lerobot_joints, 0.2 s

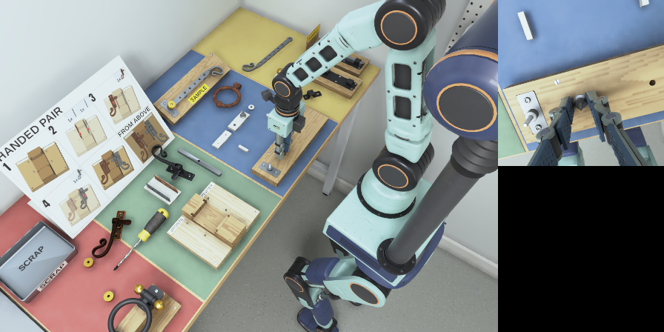R joints -5 11 1 137 -1 32 0, 344 29 44, 0 0 -100, 11 -99 0, 25. Torso joints 363. Base. Camera -68 633 1045, 37 -41 -83, -74 -67 -1
{"j1.pos": -4.8, "j2.pos": 11.0, "j3.pos": 0.7, "j4.pos": 137.1, "j5.pos": -0.6, "j6.pos": 32.2, "j7.pos": -0.4, "grip.pos": 18, "t1.pos": 363.0, "forward.pos": 0.0, "left.pos": 0.0, "turn_left.pos": 0.0}

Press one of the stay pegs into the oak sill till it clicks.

{"j1.pos": -4.9, "j2.pos": 10.3, "j3.pos": 0.8, "j4.pos": 137.0, "j5.pos": -0.6, "j6.pos": 33.0, "j7.pos": -0.2, "grip.pos": 18, "t1.pos": 363.1, "forward.pos": -0.1, "left.pos": 0.1, "turn_left.pos": 0.0}
